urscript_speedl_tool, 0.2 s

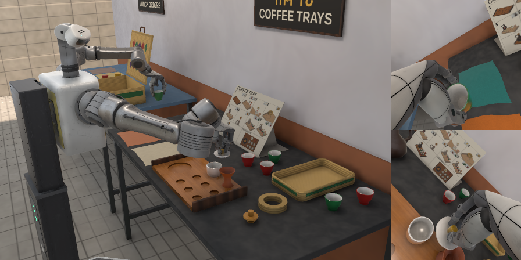R 89 667 1502, 1 100 -1, 74 0 67, 10, tips 16 34 134, 26 60 135, 8 60 136, -11 46 62. L -237 584 2146, 0 100 0, -70 1 -71, 49, tips 13 -17 134, 26 -81 136, 7 -83 135, -11 -47 60. Base. Camera 828, -1 36 93, 100 4 0

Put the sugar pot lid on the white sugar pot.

speedl(in_tool([0.181, 0.010, 0.066, -0.04, 0.01, -0.20]), a=5) # right
rq_move(255) # right
set_thumb([0.000, 0.000, 0.000]) # right
set_index([0.000, 0.000, 0.000]) # right
set_middle([0.000, 0.000, 0.000]) # right
set_ring([0.000, 0.000, 0.000]) # right
speedl(in_tool([-0.002, -0.001, 0.001, 0.00, 0.00, 0.00]), a=5) # left
rq_move(170) # left
set_thumb([0.000, 0.000, 0.000]) # left
set_index([0.000, 0.000, 0.000]) # left
set_middle([0.000, 0.000, 0.000]) # left
set_ring([0.000, 0.000, 0.000]) # left
set_base([0.000, 0.000, 0.00])
